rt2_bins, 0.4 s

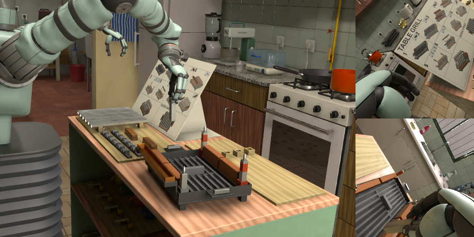R 433 -345 1085, -23 -8 -97, 3 -100 7, 9, tips 13 30 104, 18 51 105, 4 51 106. L 509 370 1117, 0 -1 -100, -90 44 0, 40, tips 13 -13 104, 18 -65 105, 3 -66 105. Base. Camera -73 -1350 1340, 44 86 -27, 89 -45 4

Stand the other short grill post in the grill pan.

0 90 127 94 126 126 78 255 128 127 129 128 128 128 128 128 128 128 128 128 128 128 128 129 128 128 128 128 128 128 128 128 128 128 128 128
